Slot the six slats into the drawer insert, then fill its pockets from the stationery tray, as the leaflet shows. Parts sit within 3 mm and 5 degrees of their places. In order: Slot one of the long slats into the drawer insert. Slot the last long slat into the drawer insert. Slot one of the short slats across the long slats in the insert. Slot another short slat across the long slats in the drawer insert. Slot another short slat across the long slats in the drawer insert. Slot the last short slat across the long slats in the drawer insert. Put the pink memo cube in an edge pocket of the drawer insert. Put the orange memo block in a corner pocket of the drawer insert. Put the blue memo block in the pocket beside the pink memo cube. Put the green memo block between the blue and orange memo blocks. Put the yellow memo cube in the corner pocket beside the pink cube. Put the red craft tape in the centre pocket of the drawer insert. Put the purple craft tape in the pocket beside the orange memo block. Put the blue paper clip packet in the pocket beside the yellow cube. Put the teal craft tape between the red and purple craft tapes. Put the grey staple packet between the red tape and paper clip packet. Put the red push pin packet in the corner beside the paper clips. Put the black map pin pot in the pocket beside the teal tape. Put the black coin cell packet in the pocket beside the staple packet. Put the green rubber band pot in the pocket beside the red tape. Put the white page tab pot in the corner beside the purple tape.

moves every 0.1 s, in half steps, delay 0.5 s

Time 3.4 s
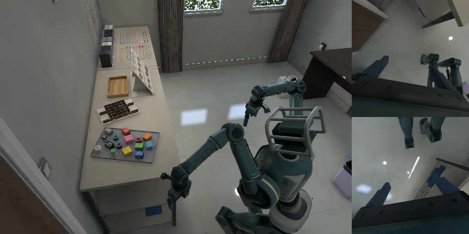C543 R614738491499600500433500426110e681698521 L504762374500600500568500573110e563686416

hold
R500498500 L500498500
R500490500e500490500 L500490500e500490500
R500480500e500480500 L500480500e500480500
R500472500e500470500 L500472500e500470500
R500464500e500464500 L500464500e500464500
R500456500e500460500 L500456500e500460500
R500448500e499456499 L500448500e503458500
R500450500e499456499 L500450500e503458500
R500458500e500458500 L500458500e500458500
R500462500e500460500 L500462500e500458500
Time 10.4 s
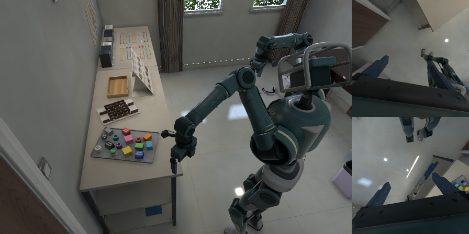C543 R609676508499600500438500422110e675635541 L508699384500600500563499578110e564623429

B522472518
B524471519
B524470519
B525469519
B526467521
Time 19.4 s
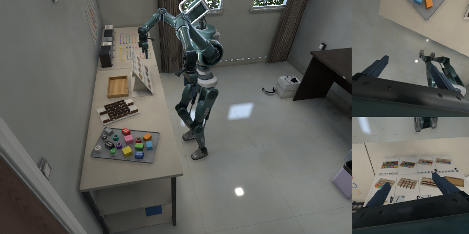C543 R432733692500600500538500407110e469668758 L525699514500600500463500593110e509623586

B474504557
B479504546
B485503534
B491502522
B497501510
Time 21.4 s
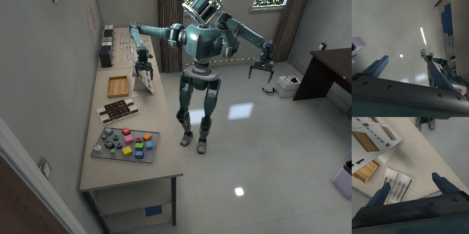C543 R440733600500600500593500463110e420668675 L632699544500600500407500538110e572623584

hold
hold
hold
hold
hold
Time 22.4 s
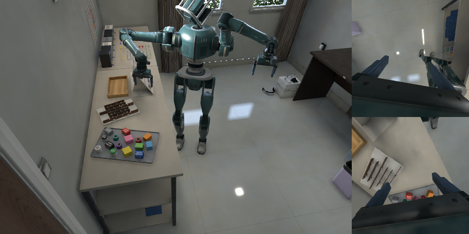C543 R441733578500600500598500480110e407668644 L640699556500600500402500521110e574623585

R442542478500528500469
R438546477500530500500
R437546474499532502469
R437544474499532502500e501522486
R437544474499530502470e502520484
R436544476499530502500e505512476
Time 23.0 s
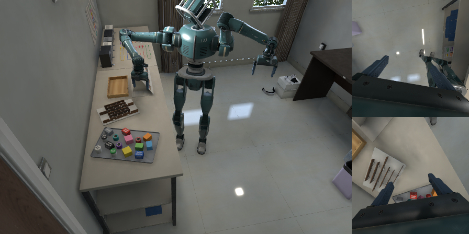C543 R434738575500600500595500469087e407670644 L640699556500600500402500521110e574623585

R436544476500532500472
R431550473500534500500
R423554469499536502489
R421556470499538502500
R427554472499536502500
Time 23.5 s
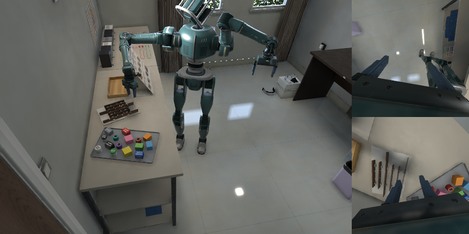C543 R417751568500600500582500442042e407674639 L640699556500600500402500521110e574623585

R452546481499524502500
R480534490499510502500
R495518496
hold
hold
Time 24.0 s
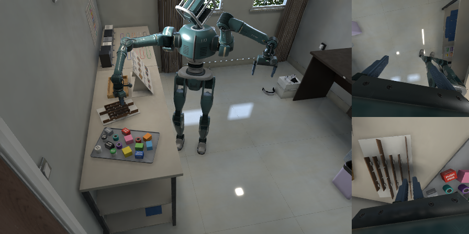C543 R397765561500600501558500419013e410680628 L640699556500600500402500521110e574623585

hold
hold
hold
Re498510506
Re496524509
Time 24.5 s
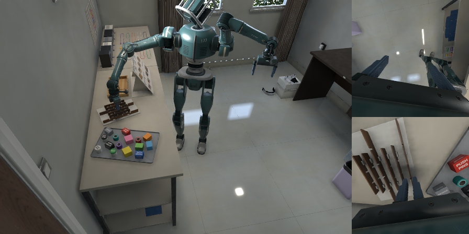C543 R391772558500600500549500413013e413686622 L640699556500600500402500521110e574623585

R500502500e497526510
Re499524509
Re499524512
Re499526512
Re500526510
Re501522508
Re503524507
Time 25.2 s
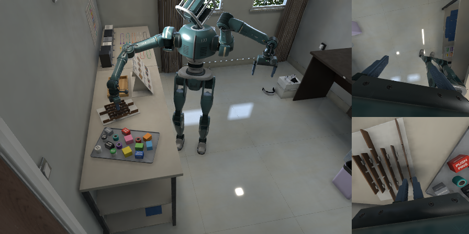C543 R391772558500600500549500413013e413690624 L640699556500600500402500521110e574623585

Re504524505
hold
hold
R501500498498500499500
hold
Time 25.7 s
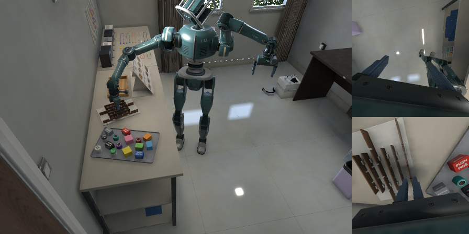C543 R390772558500600500549500413013e413696627 L640699556500600500402500521110e574623585

hold
R499514502
R496528502
R496544502
R496554502498500499500
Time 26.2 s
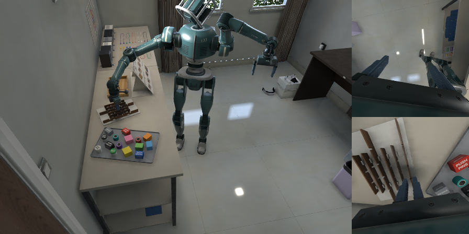C543 R390772558500600500549500413013e413699628 L640699556500600500402500521110e574623585

R499544502
R499526502
R500512500
hold
hold
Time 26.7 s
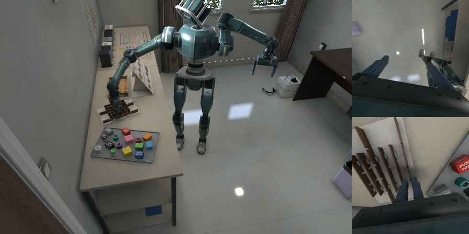C543 R390778558500600500549500413013e414702626 L640699556500600500402500521110e574623585

hold
hold
R499512502502500501500
R498524503
R500530503
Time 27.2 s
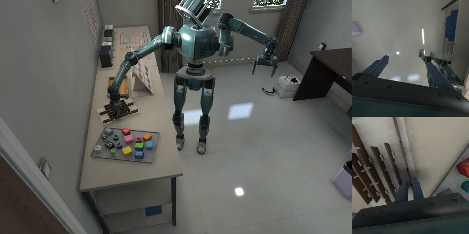C543 R390785559501600499549499413013e416705625 L640699556500600500402500521110e574623585

R500528500
R500524500
R500518500500500503500
R500510500
R500502500500500500500
hold
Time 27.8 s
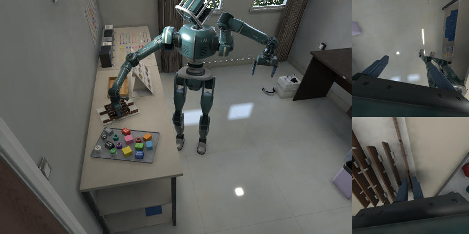C543 R389790559500600500549500413013e417707623 L640699556500600500402500521110e574623585

hold
R498500499500500500487
hold
R500500500
hold
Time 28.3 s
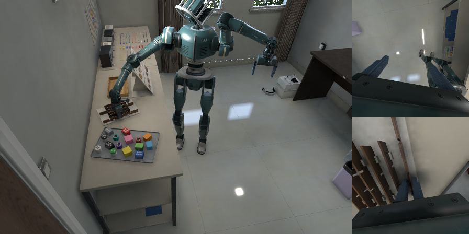C543 R389793559500600500549500413013e419709622 L640699556500600500402500521110e574623585

hold
hold
R500478500
R500452500
R499424502
R496410512500506500500
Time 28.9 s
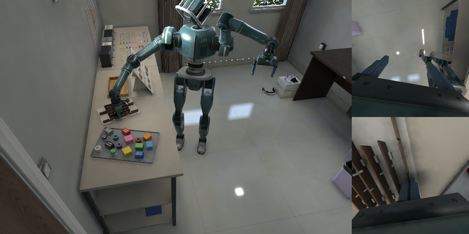C543 R389793559500600500549500413003e419709622 L640699556500600500402500521110e574623585

R488428551500526500500
R479458591501548498500
R472484618500560497500
R472498625500564497500
R470502627500566500500
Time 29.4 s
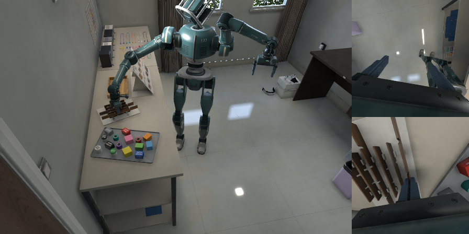C543 R389781560499600500548500412003e415704626 L640699556500600500402500521110e574623585

R471500622500566500500
R470500624501566498500
R470502624501564498500
R470502624500564500500
R471500622500564500500
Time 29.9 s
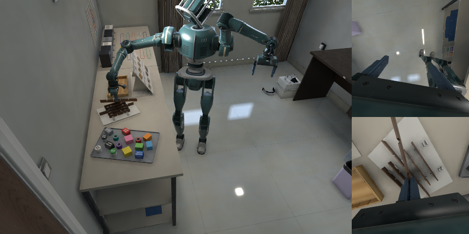C543 R383772586499600499502499400003e406694651 L640699556500600500402500521110e574623585

R471500622500564500500
R471500622502564501500
R470500624504564501500e516470539
R470502621504562501500
R473510613503558502500
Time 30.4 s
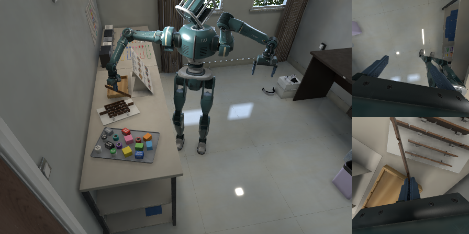C543 R374773620499600500443499418003e406680674 L640699556500600500402500521110e574623585

R477520597505548504500
R486528557503528502500
R495532521503510500500
R498520503
R500506500500500500500
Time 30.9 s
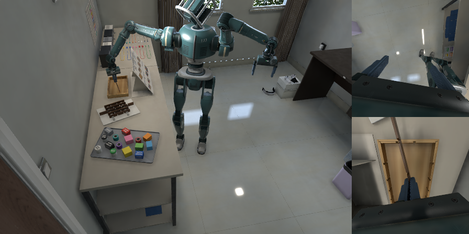C543 R366773654499600502406500466003e411669686 L640699556500600500402500521110e574623585

hold
hold
hold
R493506503
R488512503499498502500
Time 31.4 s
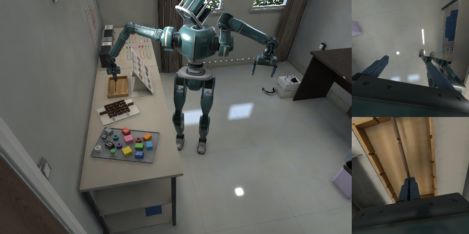C543 R364780664499600504401500483003e410671685 L640699556500600500402500521110e574623585

R488518503
R490516503500498500500
R496510502
hold
R500500500
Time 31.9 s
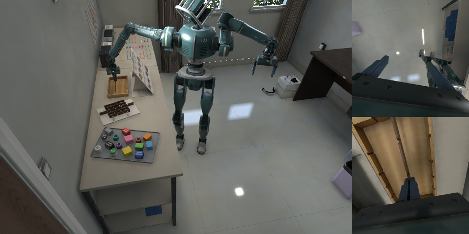C543 R363781665499600504401500483003e410671685 L640699556500600500402500521110e574623585

hold
hold
R500506500
R501510498
R501512498
R500512500
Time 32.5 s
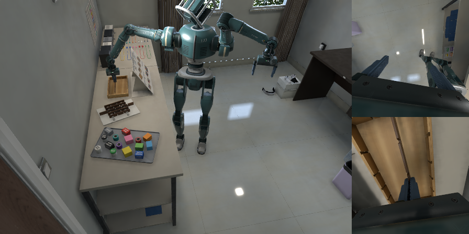C543 R361783665499600504402499482003e409674683 L640699556500600500402500521110e574623585

R500508500
R500504497
R501502496
R501500496
hold
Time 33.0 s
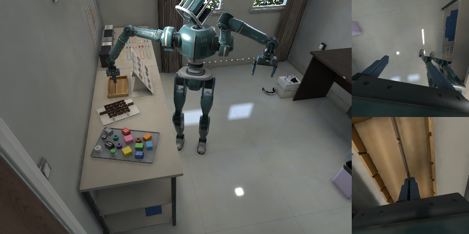C543 R361786665499600504402500482003e409675682 L640699556500600500402500521110e574623585

hold
hold
hold
hold
R502502497498500499500
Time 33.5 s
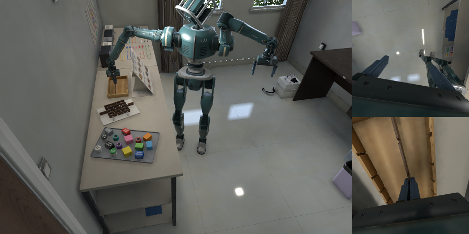C543 R361786665499600504402499482003e408676681 L640699556500600500402500521110e574623585

R500506497497500498500
R500510497496500499500
R500510500496500499500
R500510500496500499500
R500510500
R500510500498500499500
R500510500
R500510500
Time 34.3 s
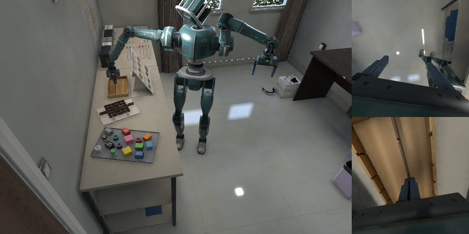C543 R361787664500600502402500482003e408677681 L640699556500600500402500521110e574623585

R500512500
R500512500
R500512500
R500510500
R500510500
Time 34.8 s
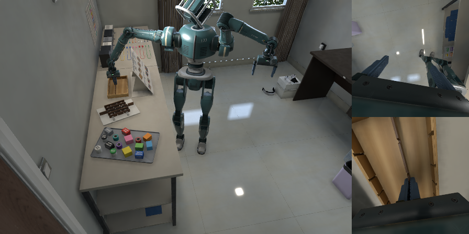C543 R361790664501600499402500482003e408678679 L640699556500600500402500521110e574623585

R500506500
hold
hold
R500500500500500500510
hold
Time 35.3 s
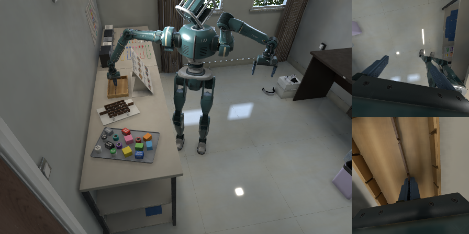C543 R361793664501600499402500482003e407681678 L640699556500600500402500521110e574623585

hold
hold
hold
hold
R500480500
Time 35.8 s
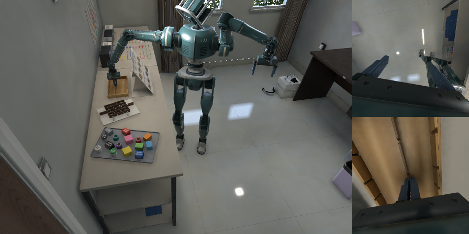C543 R361794664501600499402500482008e407681677 L640699556500600500402500521110e574623585

R501456498
R501428491500504500500
R506418477500510500500
R517442438500528500500e510470520
R529478398500546500500e496502492
R532498377500554500500
R533502376500556500500
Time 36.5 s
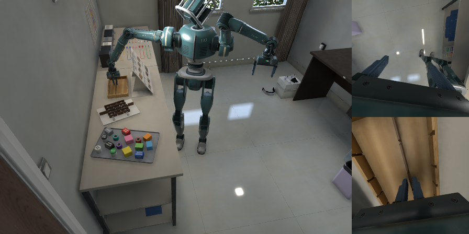C543 R361789664500600499402500482013e408678680 L640699556500600500402500521110e574623585

R533502379500556500500
R534502377500556500500
R533502379500556500500
R532502377499556502500
R533502376499556502500
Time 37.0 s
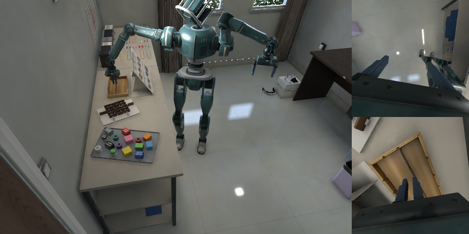C543 R367777644500600499401500512013e409673682 L640699556500600500402500521110e574623585

R532504380500554500500
R530514391500550500500
R524526409499542502500
R515532449499524502500
R507532480
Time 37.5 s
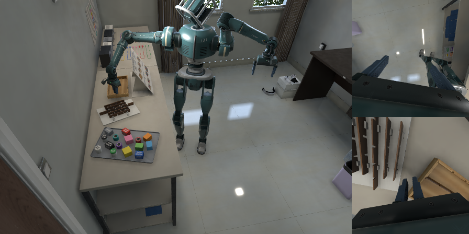C543 R376777611500600500420500561013e405685669 L640699556500600500402500521110e574623585

R501520498500502500500
hold
hold
R500500500
hold
